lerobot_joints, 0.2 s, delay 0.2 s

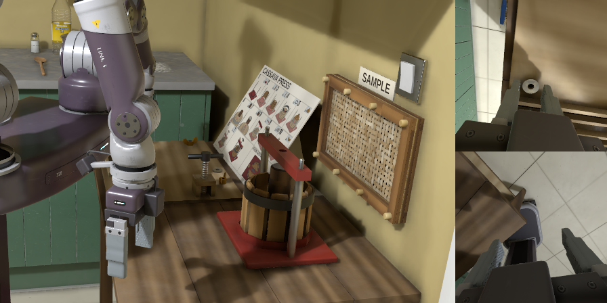R joints -7 -3 51 113 0 19 7, 311 -158 143, 0 0 -100, 0 -100 0, 94. L joints 100 64 17 55 0 44 -70, -33 699 36, 0 0 -100, 51 -86 0, 35. Torso joints 749. Base. Camera 653 -962 624, -23 92 -33, 96 26 7
{"right_j1.pos": -6.6, "right_j2.pos": -2.9, "right_j3.pos": 50.8, "right_j4.pos": 113.4, "right_j5.pos": 0.0, "right_j6.pos": 18.8, "right_j7.pos": 6.6, "right_grip.pos": 100, "left_j1.pos": 100.3, "left_j2.pos": 64.0, "left_j3.pos": 17.4, "left_j4.pos": 54.6, "left_j5.pos": -0.2, "left_j6.pos": 44.1, "left_j7.pos": -69.7, "left_grip.pos": 37, "t1.pos": 748.7, "forward.pos": 0.0, "left.pos": 0.0, "turn_left.pos": 0.0}

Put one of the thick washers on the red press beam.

{"right_j1.pos": -6.5, "right_j2.pos": -2.9, "right_j3.pos": 50.8, "right_j4.pos": 113.4, "right_j5.pos": -0.1, "right_j6.pos": 18.7, "right_j7.pos": 6.6, "right_grip.pos": 100, "left_j1.pos": 100.2, "left_j2.pos": 66.0, "left_j3.pos": 17.5, "left_j4.pos": 53.4, "left_j5.pos": -0.2, "left_j6.pos": 43.0, "left_j7.pos": -69.7, "left_grip.pos": 37, "t1.pos": 748.7, "forward.pos": 0.0, "left.pos": 0.1, "turn_left.pos": 0.0}
